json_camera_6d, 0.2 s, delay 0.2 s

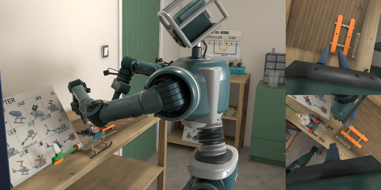R -141 48 1454, -38 92 8, -38 -23 90, 0. L -268 133 1530, 17 82 55, 88 13 -47, 30. Base. Camera 1423, 2 -97 -24
{"right": {"position": [-0.141, 0.048, 1.454], "rotation": [-0.844, -0.307, -0.439, -0.382, -0.231, 0.895], "gripper": 0.000}, "left": {"position": [-0.268, 0.133, 1.530], "rotation": [0.451, -0.561, 0.695, 0.876, 0.128, -0.465], "gripper": 0.030}, "base": [0.000, 0.000, 0.000]}

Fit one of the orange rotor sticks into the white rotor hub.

{"right": {"position": [-0.141, 0.048, 1.454], "rotation": [-0.844, -0.307, -0.439, -0.382, -0.231, 0.895], "gripper": 0.000}, "left": {"position": [-0.257, 0.159, 1.552], "rotation": [0.455, -0.565, 0.688, 0.872, 0.124, -0.474], "gripper": 0.030}, "base": [0.000, 0.000, 0.000]}
